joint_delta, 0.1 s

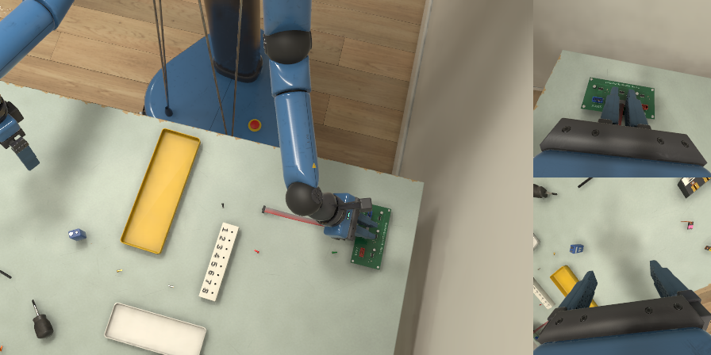R joints 3 14 97 7 -96 -160, 565 -211 962, 25 11 -96, -33 -93 -19, 94. L joints 27 13 67 -48 -68 -97, 437 571 857, -9 73 -68, 99 12 0, 16. Torso joints 779. Camera 718 419 2061, -25 -9 -96, -35 94 1

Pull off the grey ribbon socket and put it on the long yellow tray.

R501500501500500500500 L500499501500500500484
